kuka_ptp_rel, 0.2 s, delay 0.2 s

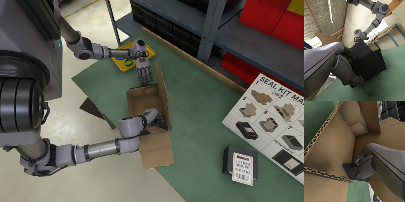R joints -27 -2 109 -149 44 88, 344 -103 47, 47 -21 -86, 43 90 1, 0, tips 13 42 122, 21 54 125, 5 52 124, -11 50 120, -28 47 109. L joints 1 16 64 -87 98 63, 334 146 79, -6 -68 -73, 7 73 -68, 59, tips 15 -9 124, 24 -82 125, 5 -83 125, -14 -85 122, -36 -85 110. Torso joints 617. Base. Camera 275 -452 841, 8 52 -85, 96 -26 -6

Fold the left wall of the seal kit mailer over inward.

R: PTP_REL {A1 0.11, A2 -0.24, A3 -0.07, A4 -0.10, A5 0.04, A6 -0.10}
L: PTP_REL {A1 -1.41, A2 -1.47, A3 6.11, A4 -6.13, A5 -2.80, A6 3.44}
L: GRIP(57.6)
L: SET_thumb({thumb_x -0.2, thumb_y -2.2, thumb_z 0.0})
L: SET_index({index_x -0.3, index_y 0.6, index_z 0.0})
